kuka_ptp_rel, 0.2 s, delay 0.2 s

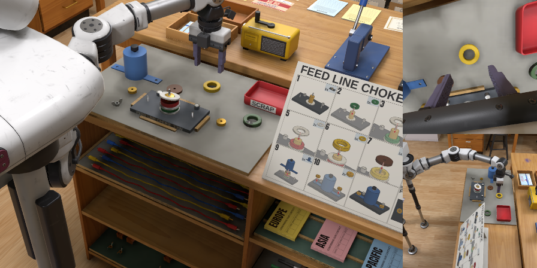R joints -35 101 94 55 78 93 -26, 899 81 104, 0 -1 -100, 11 -99 1, 67. Torso joints 475. Base. Camera -223 -704 929, 64 46 -62, 59 -80 2

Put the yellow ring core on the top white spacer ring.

PTP_REL {A1 0.26, A2 -0.91, A3 0.47, A4 -0.32, A5 0.41, A6 -0.87, A7 0.11}
